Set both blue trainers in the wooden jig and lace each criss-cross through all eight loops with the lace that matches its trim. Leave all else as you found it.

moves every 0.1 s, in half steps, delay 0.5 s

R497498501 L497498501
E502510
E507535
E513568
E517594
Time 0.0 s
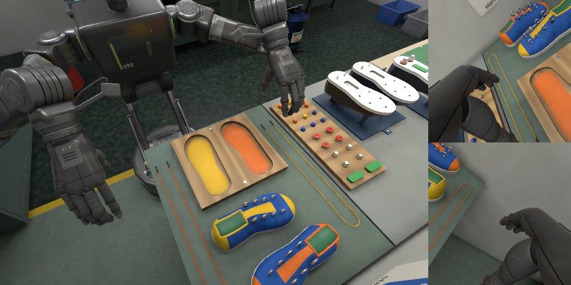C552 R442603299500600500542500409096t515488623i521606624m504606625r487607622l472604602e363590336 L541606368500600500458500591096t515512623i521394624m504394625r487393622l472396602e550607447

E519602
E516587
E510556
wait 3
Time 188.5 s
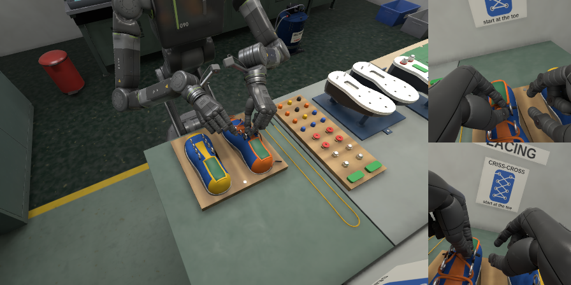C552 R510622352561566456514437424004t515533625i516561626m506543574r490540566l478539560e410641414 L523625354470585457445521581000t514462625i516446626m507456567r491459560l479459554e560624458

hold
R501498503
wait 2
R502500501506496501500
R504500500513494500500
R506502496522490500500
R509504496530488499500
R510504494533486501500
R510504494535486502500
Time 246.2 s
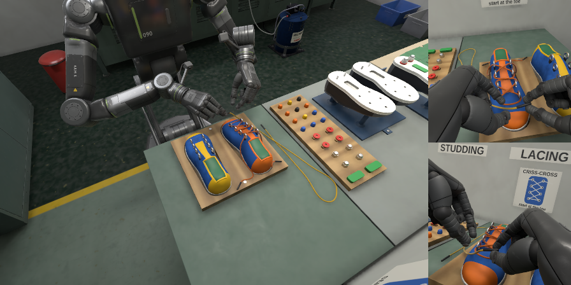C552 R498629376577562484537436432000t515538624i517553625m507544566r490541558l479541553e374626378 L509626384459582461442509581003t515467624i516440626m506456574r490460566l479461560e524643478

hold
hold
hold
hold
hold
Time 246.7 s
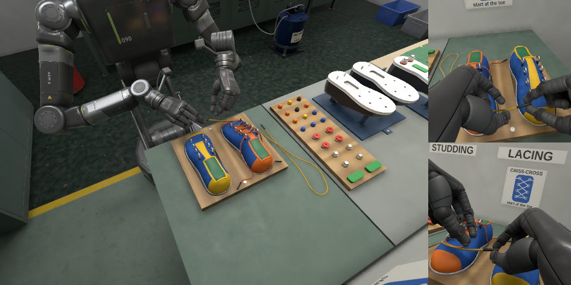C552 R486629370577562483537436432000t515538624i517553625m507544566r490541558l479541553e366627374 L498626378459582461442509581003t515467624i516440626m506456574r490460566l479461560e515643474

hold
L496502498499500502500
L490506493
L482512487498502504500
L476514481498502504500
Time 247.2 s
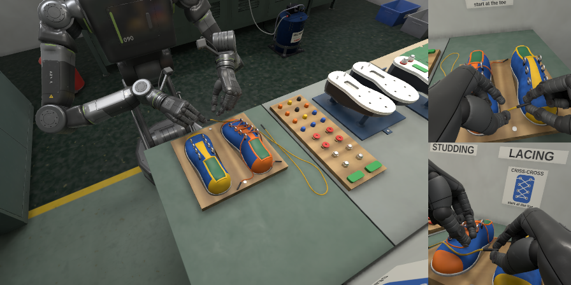C552 R487629371576562483537436432000t515538624i517553625m507544566r490541558l479541553e365626374 L498626378458582461442509581003t515467624i516440626m506456574r490460566l479461560e515643474

L478514482498502504500
L482510487
L488506492
Rt500505498m500500499r499501499 L492504494
hold
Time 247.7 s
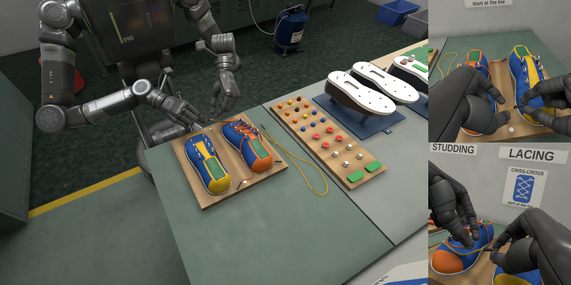C552 R487629371576562483537436432000t515538624i517553625m507544566r490541558l479541553e365627374 L496628376456581460442509581003t515467624i516440626m506456574r490460566l479461560e513644473

hold
hold
L499496502
Lt500498500i500503500
Lt500496500i500505500
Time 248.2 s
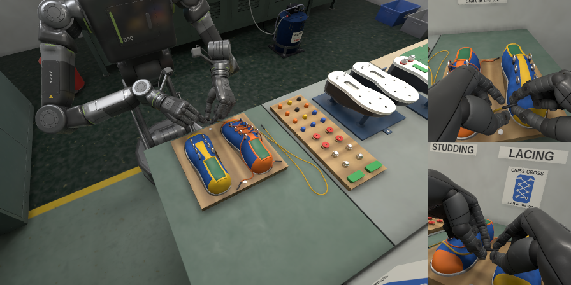C552 R487629371576562483537436432000t515538624i517553625m507544565r490542558l479541553e365626374 L493630373455580460443509581003t515467624i516440626m506456574r490460566l479461560e510645472

Lt500496500i500506500
Lt500496500i501506500
Lt500496500i501505499
Lt500497499l500500499
Lt501494497i501506497m500500497r500500497l500500498
Ll501500497
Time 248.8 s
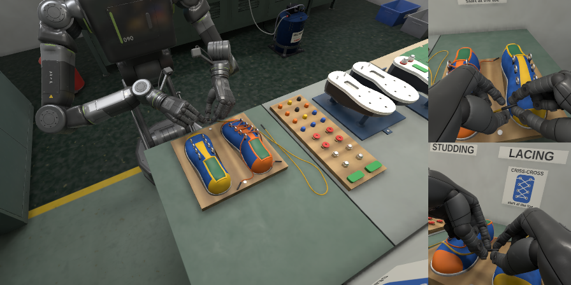C552 R487629371576562483537436432000t515538624i517553625m507544565r490542558l478541553e365626374 L493630373455580460442509581000t515464624i516443626m506456574r490460566l479461560e511645472

Lt501493498i501508498m500500497r500500497
Lm500500497r500500497l501500497
Lm500500497r500500497
Lm500500497l500500498
hold
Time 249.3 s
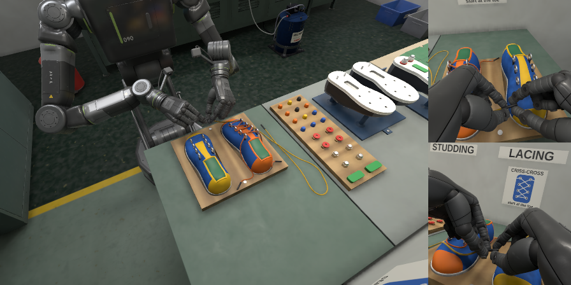C552 R487629371576562483537436432000t514538624i517553625m507544565r490542558l478541553e365626374 L493630373455580460442509581000t515463624i517447625m506456572r490460564l479461559e511645472

Lm500500497r500499498l500499499
hold
hold
Rt500503499i500497499 Lr499499499l500499499
R497498501501498498500t500501500i500499500
R497496501500500500500t500499500i500501500
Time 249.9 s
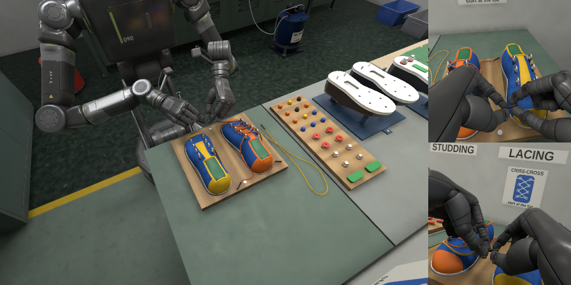C552 R487629371576562483537436432000t514538624i517553625m507544565r490542558l478541553e365627374 L493630373455580460442509581000t515463624i516447626m506456566r491459559l479460554e511645472

R493494501t500498500i500502500
R484486501t500498500i500502500 L497498501501500498500
R470482497t500498500i500503500 L499498497500500496500
R464484482495504502500i499504500m500500502r500500502l500500502 L499496488503500486500
R465492467492510503500i499504500m500499505r500499504 L498496477507502477500
R468498451491514505500t501500500m500500504r500500504l501497503e477486493 L498496468509502469500
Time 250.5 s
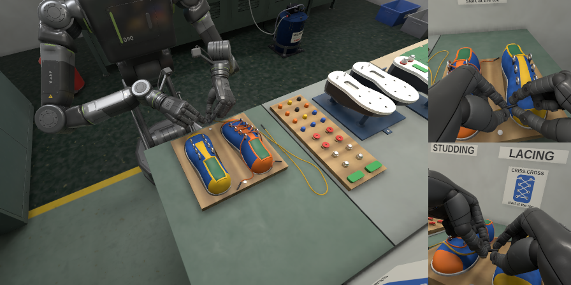C552 R487629371576562484537437432000t514536624i516554625m507544565r490542558l478541553e365626374 L493630373455580460442509581000t515463624i516447626m506456565r490459558l478459553e511645472

R472504448490514506500t501500500m500501504r500500503l501498503e479484492 L500498464510502467500
R481502462i500501500m499501503r500500502l501499504 L501500467509502469500
R492502485496504503500r500500502 L502504474506502474500
R499498497m500500502r500500502 L502512483503502484500
Rl500500501 L503520490500502496500
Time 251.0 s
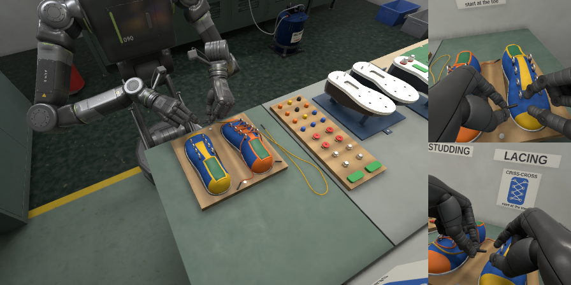C552 R479626366575563478535435433002t514534624i516559625m507543569r490541561l478541555e358624373 L493630370465586463444513582000t515463624i516447626m506456565r490459558l478459553e512643465

Rr500499501 L500518496496502507500
Rm500499501r500499501 L495512496492506516500
Rt500499500 L493506496489508523500
L493504496488510530500
L491502496487510531500
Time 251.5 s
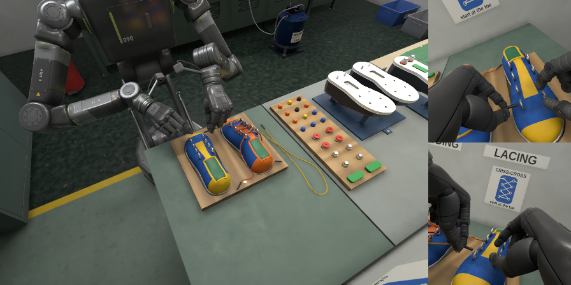C552 R476627359571564471533433434003t515534624i516560625m506544573r490541565l479539559e356622372 L494632363483593468449519584000t515463624i516447626m506456565r490459558l478459553e513639458

L491500496487510531500
L490500497489510526500
L494496499490508520500
hold
L499498502498500504500
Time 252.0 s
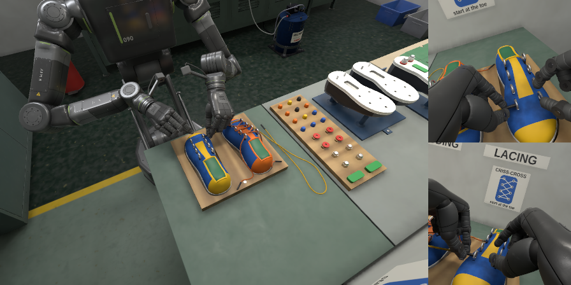C552 R476627359571564471533433434004t515533624i516560625m506543574r490540566l479539559e357622372 L492635361465586463451517586000t515463624i516447626m506456565r490459558l478459553e512643465

hold
L497498501
hold
hold
hold
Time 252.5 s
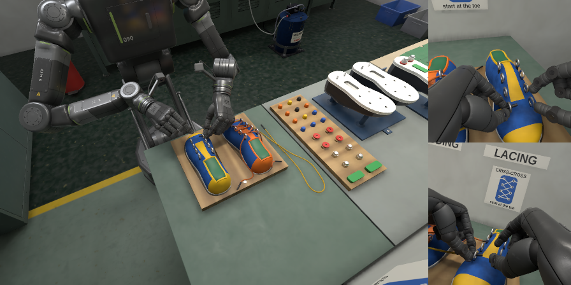C552 R476627359571564471533433434004t515533624i516560625m506543574r490540566l479539559e357622372 L490635360449576460454515587000t515463624i516447626m506456565r490459558l478459553e511644468

R498496504
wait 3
R502500501504502502500
R504500500511504505500
R510502498522508511500
R514506498529510514500
R516508499532512516500
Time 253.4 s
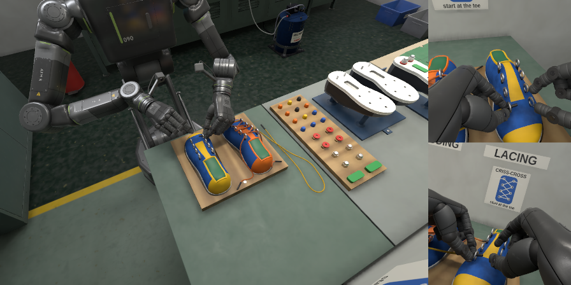C552 R476627359571564471533433434004t515533624i516560625m506543574r490540566l479539559e357622372 L490635360449576460454515587000t515463624i516447626m506456565r490459558l478459553e511644468

R517508497532512516500e546484484
R517508497531512515500e546482484
R516508499529510514500
R515508501520506510500
R513508500511504505500
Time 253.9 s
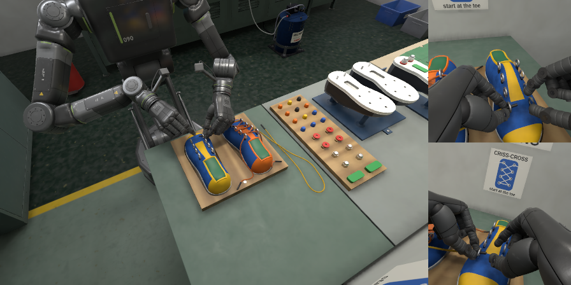C552 R479629359563575480534450420004t515533624i516560625m506543574r490540566l479539559e364621370 L490635360449576460454515587000t515463624i516447626m506456565r490459558l478459553e511644468

R509506500
R504504500
R502500501
hold
hold
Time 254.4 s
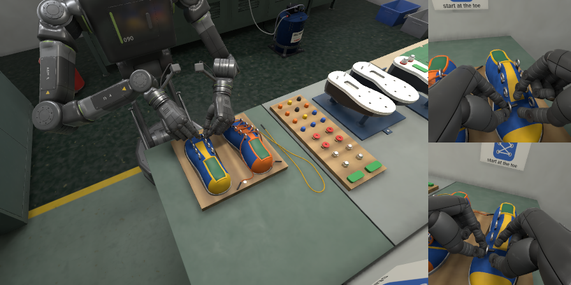C552 R483632359555583492532471410004t515533624i516560625m506543574r490540566l479539559e373618368 L490635360449576460454515587000t515463624i516447626m506456565r490459558l478459553e511644468

Rt500504500i500496500
hold
Ri500496500
Rt500503500i500495500
Rt500503500
Ri501495500
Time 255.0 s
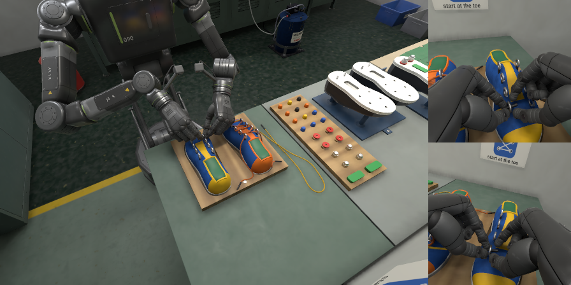C552 R484633358554584492531471409002t515534624i516559625m506543574r490540566l479539559e374619368 L490635360449576460454515587000t515463624i516447626m506456565r490459558l478459553e511644468

Rt501503499i501496498
Rt501506498i501494497m500500497r500500497l501500498
hold
Rt501508498i501493498m500500497r500500497l501500497
Rm500500497r500500497
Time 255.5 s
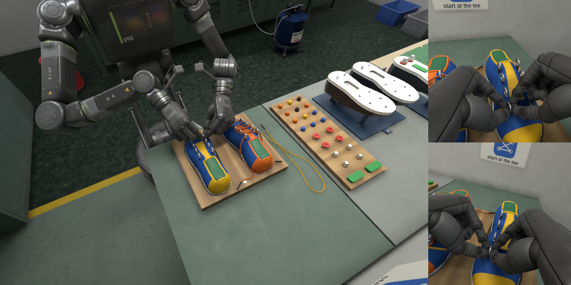C552 R484633359554584492531471409000t515537625i516554626m506543574r490540566l479539559e374619368 L490635360449576460454515587000t515463624i516447626m506456565r490459558l478459553e511644468

Rm500500497l500500497
Rm500500497r500501497
hold
Rm500501498l500501499
hold
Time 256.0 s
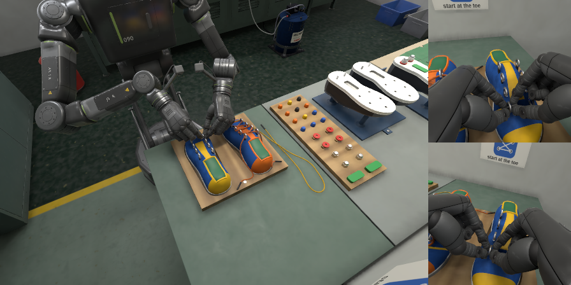C552 R484633358554584492531471409000t515538624i516554626m506543570r490540562l479539556e374619368 L490635360449576460454515587000t515463624i516447626m506456565r490459558l478459553e511644468

Rr500501499l500501499 Lt500495498i500504498m500500502r500500502l501500501
L499498502501500498500t500500499i500497499m500500506r500501504l501501504
L499496502t500503500i499493500m500500506l500501503
L503494504500500500500t500504501i499493500m500500503r500502504
L511486510499500502500m500500502r500501503l500500502
R497498501 L518476513t500501500m500500502
R488494497 L516470512496498507500m500500502r500500502
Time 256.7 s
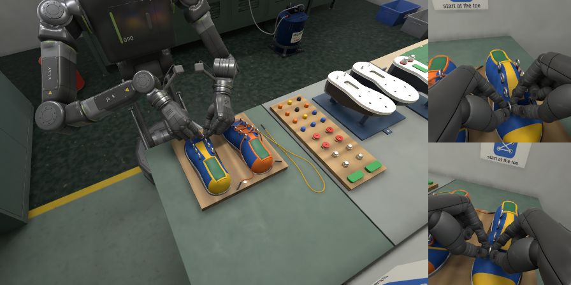C552 R484633359554584492531471409000t515538624i516554626m506545566r490542559l478540553e374619368 L490635360449576460454515587000t515463624i516447626m506456567r490459559l479459554e511644468

R478492494 L507468508492494516500m500500502r500499502l500500501
R477490493 L495468502487490527500
R481492493 L486468497482488531500
R489494495498498499500 L487476496485490526500l501501501
R493494496495496496500 L492484498492494516500
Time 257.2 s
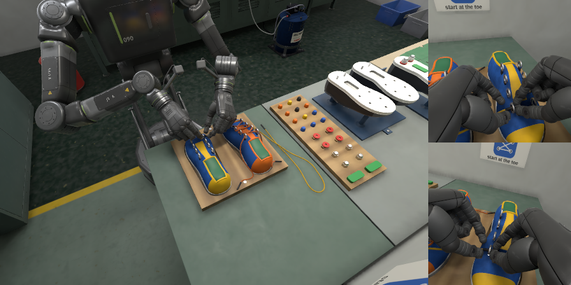C552 R483633358554584492531471409000t515538624i516554626m506545566r490542558l478540553e373618368 L493632362448576460453515587004t515467625i516440625m506456573r490460565l478460558e513643469

R493494496491490487500
R493492496486486480500
R490490493483484476500 L499498502
R492488494483484476500e452508512
R492490494485484477500
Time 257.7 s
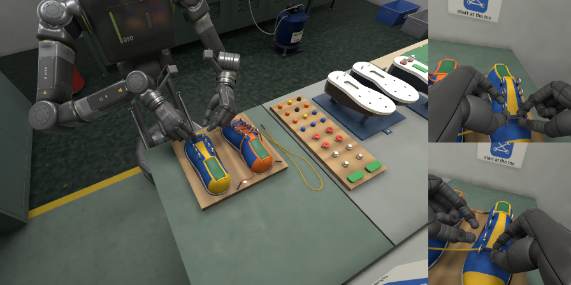C552 R479631356555583492532470410000t515538624i516554626m506545566r490542558l478540553e369618368 L491624361438558448444513582003t515466624i515439626m507456574r490460566l479461559e506647470

R492492494485484477500t501506498i501494498l500501500
R492492494485484477500t501505499i501495499r500500501
R492492494485484477500m500499501l501500501
R495492497488488483500
R496494498492492489500m500500501r500500501
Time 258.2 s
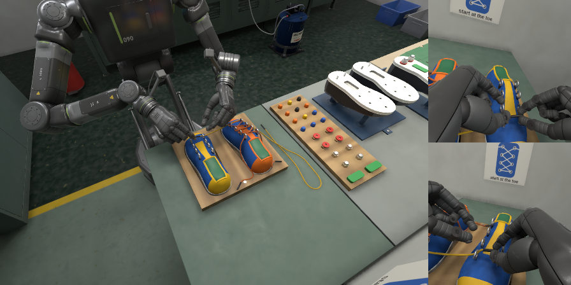C552 R478629355570571490536453419000t515538624i516554626m506545566r490542558l478540553e357620370 L491624361437557447443512581003t515466624i515439626m507456574r490460566l479461560e506647470

R498496499496496494500
hold
R499498502
hold
hold
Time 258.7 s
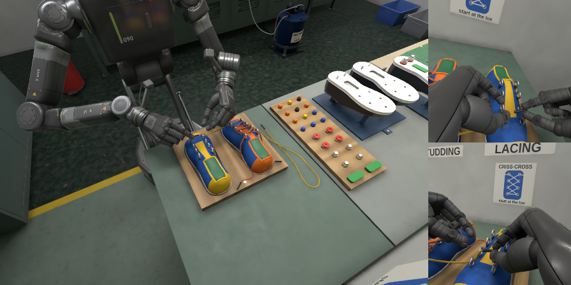C552 R477627353582557492536438430000t515538625i517554626m506544567r490542559l479540554e351625375 L491624361437557447443512581003t515466624i515439626m507456574r490460566l479461560e506647470

L495502497496498507500
L488508492492498512500
L479516488491498518500
L475518483490498520500
L475518483493498514500
L478512485495500506500
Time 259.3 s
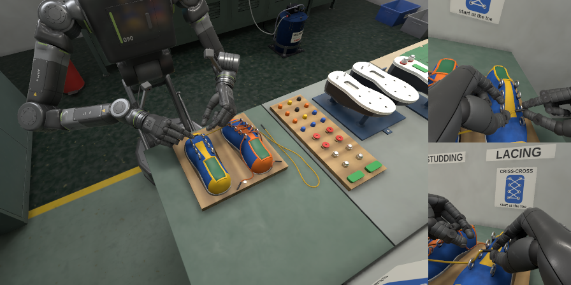C552 R477627353583555492536437431000t515538625i517554626m506544567r490542560l479540554e350625376 L491624361436556447443512581004t515466624i515439626m507456574r490460566l479461560e506647470

L487508491
L491504496
L496500498
hold
L499498502
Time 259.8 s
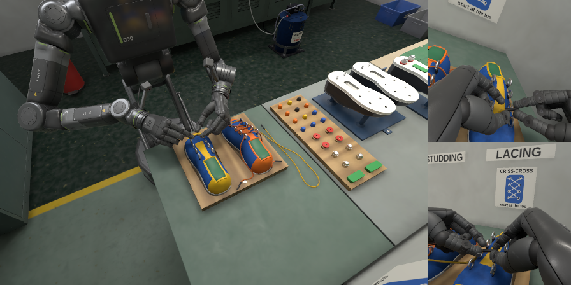C552 R477627353583555492536437431000t515538625i517554626m506544567r490542560l479540554e350625376 L485628357431544442440510580004t515466624i515439626m507456574r490460566l479461560e498651471

hold
hold
hold
hold
L501498503
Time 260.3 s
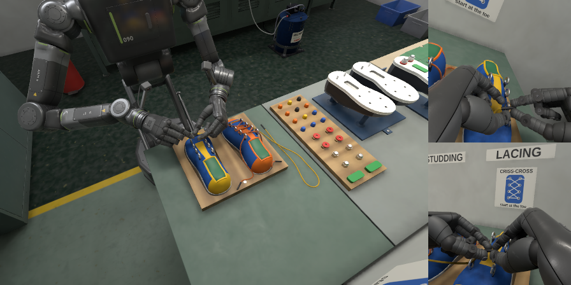C552 R477627353583555492536437431000t515538625i517554626m506544567r490542560l479540554e350625376 L484629356431544442440510580004t515466624i515439626m507456574r490460566l479461560e497651471

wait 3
Lt500495500i501505500
hold
Li501506500
Lt500496500i500505500
Lt500500499i500505500
Lt501496498i501505498m500500499r500500499l500500499
Lt501493498i501506497m500500497r500500497l500500497
Lt501491498i501506497
Lt500490498i501506498m500500497r500500497l501500497
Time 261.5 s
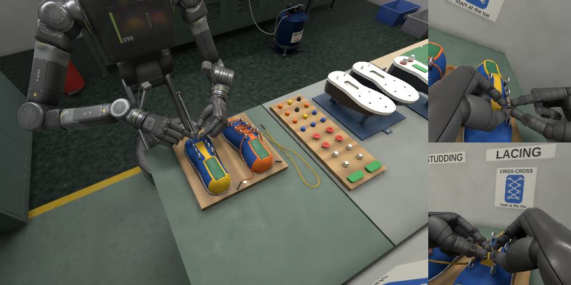C552 R477627353583555492536437431000t515538625i517554626m506544567r490542560l479540554e350625376 L484629356431544443440510580000t515463625i516444626m507456574r490460566l479461560e497651471

Lt500488498i501507498m500500497r500500497
Lt501488497m500500497r500500497l501499498
hold
Li501509497m500500497r500499498l500499498
hold
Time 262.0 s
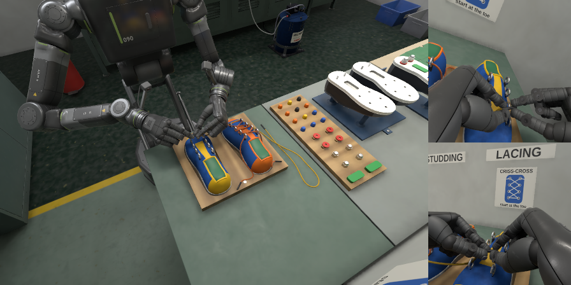C552 R477627353583555492536437431000t515538625i517554626m506544567r490542560l479540554e350625376 L484629356431544442440510580000t515464625i517448626m507456572r490460564l479461557e497651471

hold
Rt501503499i500498499 Lt501489497m500500499r500499498l500499499
R499498502501500498500t499500500i500499500
R497498501t500499500i500501500
R493496501500500500500t500498500i500501500
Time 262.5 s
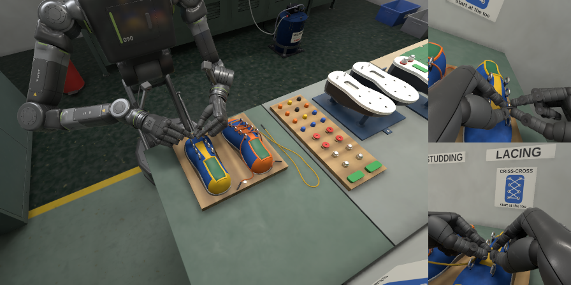C552 R477627353583555492536437431000t515538625i517554626m506544567r490542560l479540554e350625376 L484629356431544443440510580000t515462625i516447626m507456567r490459560l479460554e497651471

R480490499499502502500t501497500i500502500 L502498501501500498500
R470488498497504501500t500498500i499505500 L502496501503498495500
R471492495494514504500t500496500i499510500m500500503r500500502l500500502e484498505 L500492500504498487500
R482498496488526505500t500498500i499509500m500499505r500498503l500499504e504514511 L498490499507496477500
R491504496485536508500i499505499m500499505r500499504l500499504 L501490498509496469500
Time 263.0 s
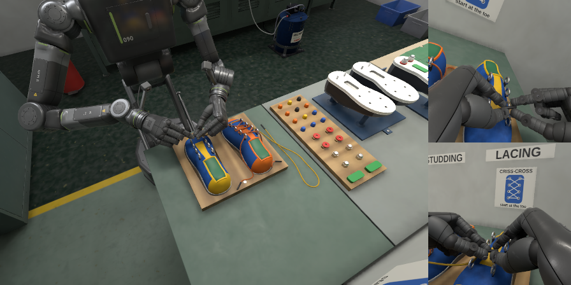C552 R477627353583555492535437431000t515537625i517554626m506544567r490542560l479540554e350625376 L484629356431544443440510580000t514461625i516446626m507456566r490458558l479459552e497651471

R496508494485542508500m500500502r500499503 L502490496509496464500
R497506492485540508500t500501500m500500502l500500502 L500490496510494462500
R497504496486534506500r500500502 L500488496510494462500
R496502498491522505500 L500488496511494463500
Ri500499500 L500488496511496463500
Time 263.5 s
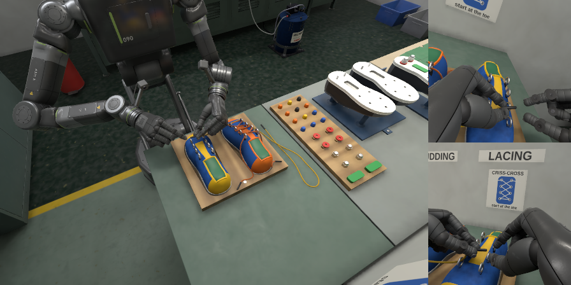C552 R471626351580557479528434430004t515533625i516560626m506543571r490540562l479540557e349627379 L484628356438553443440514579000t514461625i516446626m507456566r490458558l479459552e498650468

L500492496509496469500e525480472
L500498496506496474500e525484481
L502510496503496484500
L501518494
L498518495501500498500
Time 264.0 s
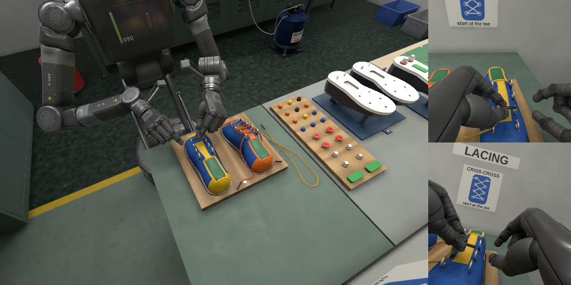C552 R470627349567557453513428432003t515533625i515561626m507543574r490540566l478539560e357635383 L486627354461575447443526578000t514461625i516446626m507456566r490458558l479459552e501646459

L494510495
L491502496499502502500e503496499
L489502495498502504500e509494500
L491502496495502506500e507498504
R499500502 L490504497494504508500
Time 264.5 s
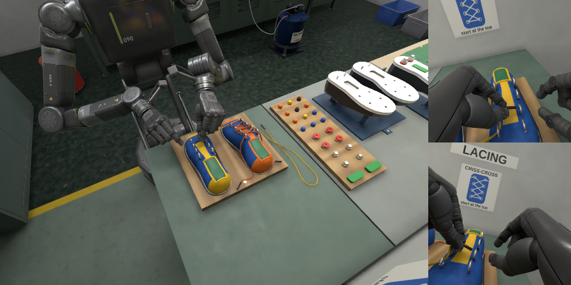C552 R470627348567557452513428432003t515534625i515560626m507543574r490540566l478539560e357635383 L486629353475582449446532578000t514461625i516446626m507456566r490458558l479459552e503645458

L493502496494504508500
L495500497496502507500
L496500500
L497498501499500502500
hold
